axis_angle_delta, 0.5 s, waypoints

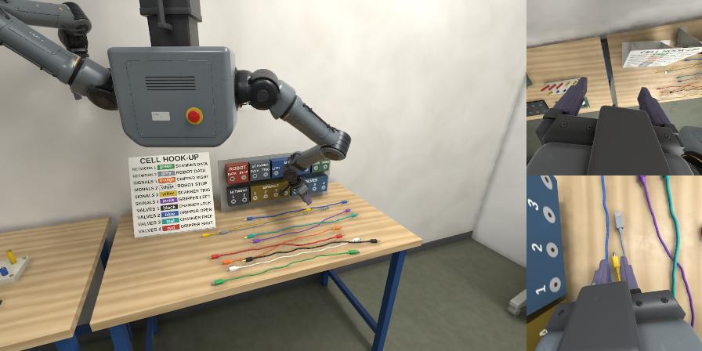R 404 -467 64, 22 -48 -85, -91 -42 0, 23. L 243 438 607, 10 -1 -99, 2 -100 2, 94. Base. Camera -850 -263 714, 93 2 -38, 2 -100 0

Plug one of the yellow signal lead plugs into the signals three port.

right position: 0.1 -0.3 -4.3; rotation: 0.07 -0.21 0.97 0.1
left position: 0.0 0.0 0.0
base: 0.0 0.0 0.0
